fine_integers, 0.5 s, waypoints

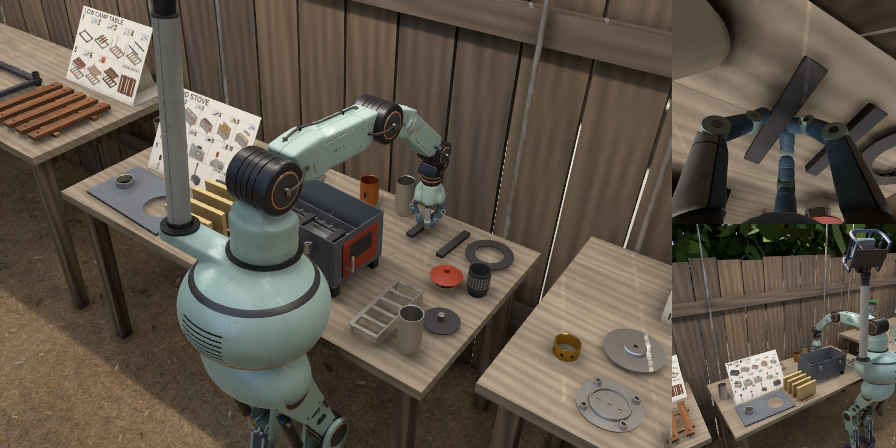R 645 -29 692, 0 0 -100, -8 -100 0, 15, tips 0 -26 146, 6 8 143, -6 8 142. Base. Camera -873 -839 1902, 65 49 -58, 61 -79 0
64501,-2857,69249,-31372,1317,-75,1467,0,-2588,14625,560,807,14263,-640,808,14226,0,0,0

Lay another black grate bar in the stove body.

63071,-1958,83171,-31130,-4663,-102,0,0,12,13325,-25,-1217,13389,-39,-1012,13341,2,1,0
